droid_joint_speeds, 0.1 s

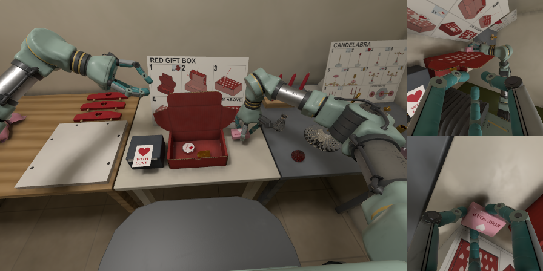R joints 76 33 -80 82 -137 109 99, 568 -209 35, 0 0 -100, -5 100 0, 42, tips 0 -25 145, 28 14 146, -27 13 146. L joints 76 47 -58 84 -79 87 -51, 559 148 275, 4 -87 -50, 50 -41 76, 27, tips 0 22 147, 18 -11 146, -18 -11 146. Torso joints 289. Base. Camera 105 -4 561, 65 -4 -76, -6 -100 0

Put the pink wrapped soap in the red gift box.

[0.17, 0.32, 0.04, 0.69, 0.07, 0.21, 0.08, 0.81, 0.000, 0.000, 0.000, 0.003, 0.011, 0.006, 0.000, 0.000, 0.000, 0.00, 0.00, 0.00, 0.00, 0.00, 0.00, 0.00, 0.81, 0.000, 0.000, 0.000, 0.000, 0.000, 0.000, 0.000, 0.000, 0.000, 0.000, 0.000, 0.000, 0.00]
